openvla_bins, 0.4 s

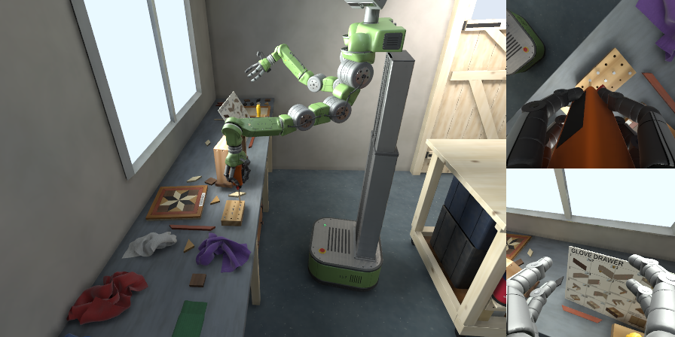R -22 -596 1912, -81 56 16, -18 -50 85, 100, tips 18 -58 147, 18 58 147, -18 58 146, -18 -58 147. L -67 54 1341, 5 87 50, -78 35 -52, 17, tips 19 16 145, 18 -17 145, -18 -19 146, -18 18 145. Base. Camera 1729, -5 -86 -51

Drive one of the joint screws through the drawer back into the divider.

128 128 128 128 128 128 203 128 128 128 128 128 128 128 128 128 128 128 128 129 133 131 128 128 128 3 128 128 128 128 128 128 128 128 127 128 128 127 128 128 128
